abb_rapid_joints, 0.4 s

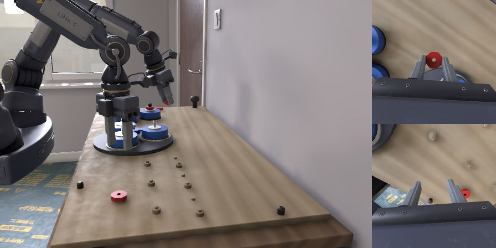R joints 16 19 6 105 -26 55 -34, 424 -313 106, 0 1 -100, 64 -77 0, 53. L joints -39 49 -28 78 -16 50 53, 597 72 134, 32 15 -94, 42 -91 0, 33. Torso joints 518. Base. Camera 448 -1061 358, 18 95 -27, 98 -19 0
T_ROB_R: MoveAbsJ [15.6,19.0,6.1,105.4,-26.5,55.0,-34.2], vmax, fine, tool0;
T_ROB_R: g_MoveTo 53.5;
T_ROB_L: MoveAbsJ [-39.2,49.0,-27.8,77.6,-16.3,49.9,52.9], vmax, fine, tool0;
T_ROB_L: g_MoveTo 32.5;
Set_torso [518.0];
Set_base [0.0,0.0,0.0];

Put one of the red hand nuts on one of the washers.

T_ROB_R: MoveAbsJ [28.0,20.9,4.9,97.2,-24.1,56.2,-60.2], vmax, fine, tool0;
T_ROB_L: MoveAbsJ [-49.3,51.4,-27.6,75.5,-15.0,56.2,62.7], vmax, fine, tool0;
T_ROB_L: g_MoveTo 0.1;
Set_base [0.0,-0.1,0.0];
